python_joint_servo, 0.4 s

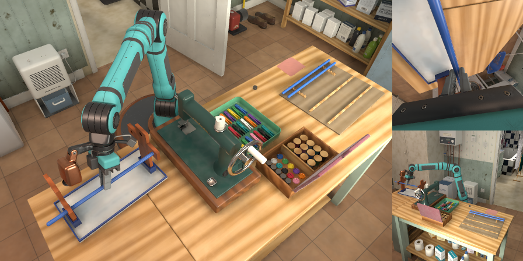R joints 65 9 81 -1 68 42, 386 -698 164, 15 -35 -92, 94 -24 24, 10. Camera 878 -945 996, -35 53 -77, 83 55 0
arm.servo_j([1.131, 0.149, 1.409, -0.016, 1.187, 0.728])
arm.gripper.move(0.010)

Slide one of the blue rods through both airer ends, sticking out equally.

arm.servo_j([1.103, 0.110, 1.459, -0.027, 1.178, 0.758])
arm.gripper.move(0.000)
